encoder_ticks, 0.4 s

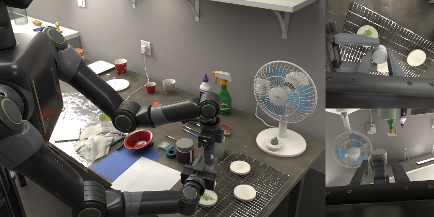R joints 25 -9 55 91 -55 -104, 608 77 172, 42 91 0, -91 42 0, 46. L joints 45 -8 64 -2 -107 -10, 615 90 175, 0 1 -100, 42 91 1, 30. Torso joints 804. Camera 462 -904 945, 0 87 -50, 100 -3 -5
2332,1943,2673,3078,1423,870,46,2560,1961,2779,2020,827,1929,30,804

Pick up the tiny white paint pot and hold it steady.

2355,1933,2639,3084,1436,855,46,2560,1961,2779,2020,827,1929,0,804
